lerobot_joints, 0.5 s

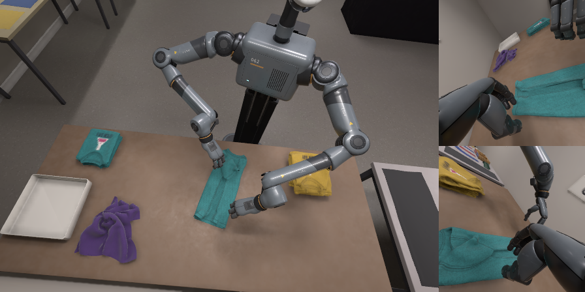R joints 32 68 -66 129 45 -36 15, 444 -84 154, 4 6 -100, 51 86 7, 32, tips 17 23 123, 26 71 125, 6 71 124, -15 71 121. L joints 56 53 -74 91 80 -35 -9, 617 108 135, -1 -2 -100, -56 83 -1, 32, tips 17 -23 123, 26 -71 125, 6 -71 124, -15 -71 121. Torso joints 779. Base. Camera 877 40 1085, -48 -13 -87, -39 92 7
{"right_j1.pos": 31.8, "right_j2.pos": 68.1, "right_j3.pos": -65.6, "right_j4.pos": 128.9, "right_j5.pos": 44.5, "right_j6.pos": -36.0, "right_j7.pos": 15.2, "right_grip.pos": 33, "right_thumb_x.pos": 17.0, "right_thumb_y.pos": 22.8, "right_thumb_z.pos": 123.5, "right_index_x.pos": 25.7, "right_index_y.pos": 70.9, "right_index_z.pos": 124.6, "right_middle_x.pos": 5.6, "right_middle_y.pos": 71.0, "right_middle_z.pos": 124.3, "right_ring_x.pos": -14.7, "right_ring_y.pos": 71.0, "right_ring_z.pos": 120.9, "left_j1.pos": 56.4, "left_j2.pos": 52.7, "left_j3.pos": -74.4, "left_j4.pos": 91.1, "left_j5.pos": 80.4, "left_j6.pos": -34.8, "left_j7.pos": -8.8, "left_grip.pos": 33, "left_thumb_x.pos": 16.5, "left_thumb_y.pos": -22.8, "left_thumb_z.pos": 123.3, "left_index_x.pos": 25.7, "left_index_y.pos": -70.7, "left_index_z.pos": 124.8, "left_middle_x.pos": 5.6, "left_middle_y.pos": -70.8, "left_middle_z.pos": 124.3, "left_ring_x.pos": -14.7, "left_ring_y.pos": -71.1, "left_ring_z.pos": 120.9, "t1.pos": 779.3, "forward.pos": 0.0, "left.pos": 0.0, "turn_left.pos": 0.0}

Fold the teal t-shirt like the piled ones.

{"right_j1.pos": 36.6, "right_j2.pos": 62.9, "right_j3.pos": -64.4, "right_j4.pos": 119.4, "right_j5.pos": 48.7, "right_j6.pos": -38.5, "right_j7.pos": 16.2, "right_grip.pos": 35, "right_thumb_x.pos": 17.0, "right_thumb_y.pos": 21.6, "right_thumb_z.pos": 123.4, "right_index_x.pos": 25.7, "right_index_y.pos": 71.9, "right_index_z.pos": 124.6, "right_middle_x.pos": 5.6, "right_middle_y.pos": 71.6, "right_middle_z.pos": 124.3, "right_ring_x.pos": -14.7, "right_ring_y.pos": 72.0, "right_ring_z.pos": 120.9, "left_j1.pos": 57.2, "left_j2.pos": 48.1, "left_j3.pos": -75.0, "left_j4.pos": 85.7, "left_j5.pos": 74.9, "left_j6.pos": -34.8, "left_j7.pos": 0.3, "left_grip.pos": 35, "left_thumb_x.pos": 16.6, "left_thumb_y.pos": -22.5, "left_thumb_z.pos": 123.3, "left_index_x.pos": 25.7, "left_index_y.pos": -71.7, "left_index_z.pos": 124.8, "left_middle_x.pos": 5.6, "left_middle_y.pos": -71.0, "left_middle_z.pos": 124.3, "left_ring_x.pos": -14.8, "left_ring_y.pos": -72.1, "left_ring_z.pos": 120.9, "t1.pos": 779.2, "forward.pos": 0.0, "left.pos": 0.0, "turn_left.pos": 0.0}
